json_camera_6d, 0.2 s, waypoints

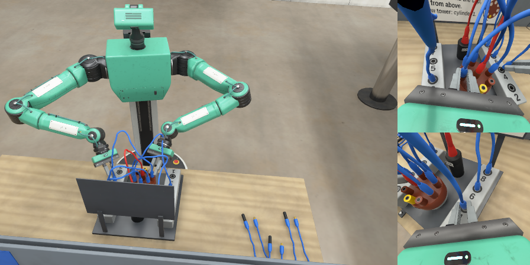R -388 204 1433, 39 92 4, -81 36 -47, 15. L -207 179 1424, -34 91 -24, -93 -28 26, 15. Base. Camera 1219, 4 -75 -66
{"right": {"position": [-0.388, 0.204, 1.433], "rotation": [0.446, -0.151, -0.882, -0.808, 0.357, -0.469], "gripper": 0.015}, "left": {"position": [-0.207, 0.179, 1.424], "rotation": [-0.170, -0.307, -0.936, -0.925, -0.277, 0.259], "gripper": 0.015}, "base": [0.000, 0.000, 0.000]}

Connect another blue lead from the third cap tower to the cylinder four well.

{"right": {"position": [-0.388, 0.218, 1.447], "rotation": [0.448, -0.139, -0.883, -0.807, 0.361, -0.467], "gripper": 0.000}, "left": {"position": [-0.207, 0.192, 1.437], "rotation": [-0.177, -0.278, -0.944, -0.926, -0.279, 0.256], "gripper": 0.000}, "base": [0.000, 0.000, 0.000]}
